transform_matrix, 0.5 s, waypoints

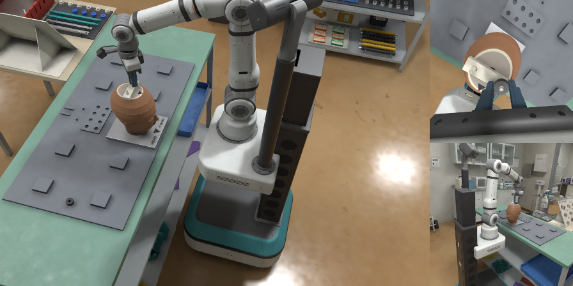R 436 84 254, 1 0 -100, 63 -78 0, 26. Base. Camera -98 1051 1293, 14 -59 -79, -96 -26 3
matrix: 0.779 0.627 0.007 0.436 0.627 -0.779 0.000 0.084 0.005 0.005 -1.000 0.254; gripper: 0.026
base: 0.000 0.000 0.000

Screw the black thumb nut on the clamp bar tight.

matrix: 1.000 0.007 0.008 0.437 0.007 -1.000 0.005 0.084 0.008 -0.005 -1.000 0.254; gripper: 0.009
